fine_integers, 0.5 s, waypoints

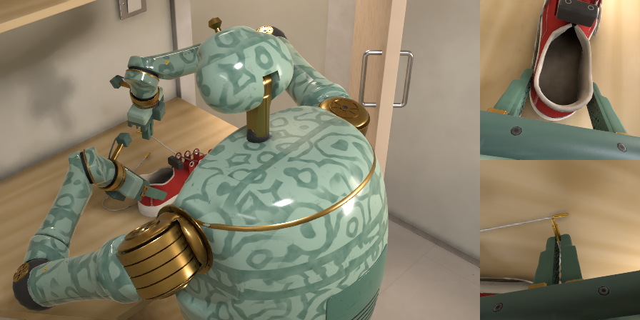R 603 -203 96, 24 -17 -96, 36 -90 25, 5. L 464 -82 59, -5 -74 -67, -100 7 -1, 63. Base. Camera -557 746 1041, 55 -61 -57, -75 -66 -1
60271,-20281,9576,28527,5737,3032,469,46390,-8157,5918,16586,-17749,7454,6344,0,0,0

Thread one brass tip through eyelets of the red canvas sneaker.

64886,-19457,16643,23929,11439,5601,50,46391,-8166,5946,16589,-17740,7467,5362,-2,-8,-1
